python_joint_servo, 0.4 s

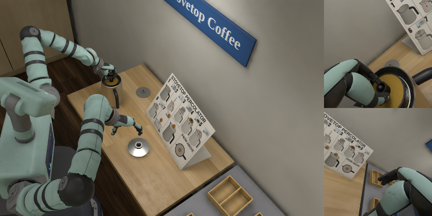R joints 140 51 -86 110 -111 100 -123, 405 -10 436, 0 0 -100, 100 0 0, 81, tips 13 -10 103, 18 89 104, 3 90 105. L joints 60 130 -88 120 85 -21 57, 346 540 175, 8 -16 -98, -89 -45 0, 10, tips 13 -24 104, 13 -55 105, 5 -38 53. Torso joints 250. Base. Camera 389 -668 1390, 14 62 -77, 99 -13 7
right.servo_j([2.443, 0.896, -1.500, 1.913, -1.945, 1.744, -2.144])
right.gripper.move(0.081)
right.move_thumb(0.013, -0.010, 0.103)
right.move_index(0.018, 0.089, 0.104)
right.move_middle(0.003, 0.090, 0.105)
left.servo_j([1.039, 2.265, -1.533, 2.093, 1.490, -0.363, 0.996])
left.gripper.move(0.010)
left.move_thumb(0.013, -0.024, 0.104)
left.move_index(0.013, -0.055, 0.105)
left.move_middle(0.005, -0.038, 0.053)
torso.move(0.250)
base.move(0.000, 0.000, 0.000)

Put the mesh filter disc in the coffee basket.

left.servo_j([1.037, 2.235, -1.571, 2.087, 1.358, -0.331, 1.095])
left.gripper.move(0.000)
left.move_thumb(0.014, -0.031, 0.103)
left.move_index(0.014, -0.047, 0.103)
